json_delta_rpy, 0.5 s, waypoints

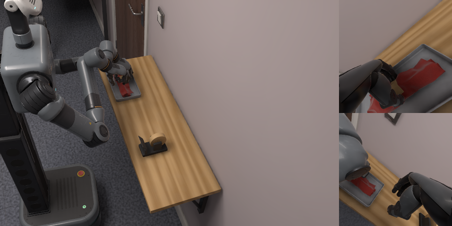R 409 96 1039, 0 0 -100, 99 15 0, 34, tips 17 21 124, 26 72 125, 6 72 125, -13 40 67. L 455 282 888, -15 -1 -99, -98 -12 15, 43, tips 16 -16 123, 26 -74 124, 6 -76 124, -14 -43 58. Base. Camera 254 -1188 2254, 22 63 -74, 97 -24 7

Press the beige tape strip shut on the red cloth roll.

{"right": {"position": {"x": 0.5, "y": 0.4, "z": -0.2}, "thumb": {"thumb_x": 0.1, "thumb_y": -0.7, "thumb_z": -0.2}, "index": {"index_x": -0.4, "index_y": 0.0, "index_z": 0.0}, "middle": {"middle_x": 0.0, "middle_y": 0.1, "middle_z": 0.0}, "ring": {"ring_x": -0.2, "ring_y": 0.0, "ring_z": 0.1}}, "left": {"position": {"x": -0.2, "y": 0.8, "z": -2.8}, "rotation": {"roll": 0.0, "pitch": -0.1, "yaw": 0.0}, "grip": 0.29, "thumb": {"thumb_x": 0.3, "thumb_y": -3.2, "thumb_z": 0.0}, "index": {"index_x": 0.0, "index_y": 0.9, "index_z": 0.6}, "middle": {"middle_x": 0.0, "middle_y": 2.5, "middle_z": 0.2}, "ring": {"ring_x": 0.2, "ring_y": 2.1, "ring_z": 5.7}}}
